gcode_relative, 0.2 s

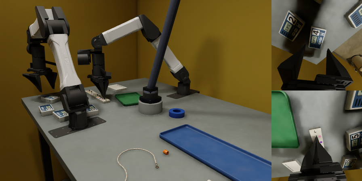R 233 77 31, 1 1 -100, 11 99 1, 0. L 422 271 65, 4 3 -100, -32 95 1, 69. Camera -649 635 346, 73 -63 -27, -65 -76 -1

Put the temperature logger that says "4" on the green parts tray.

T1 G91 G1 X0.0 Y0.0 Z7.4 A-0.1 B0.1 C0.0 S0.0
T2 G91 G1 X-1.8 Y-0.8 Z-5.6 A0.0 B0.3 C-0.1 S68.5
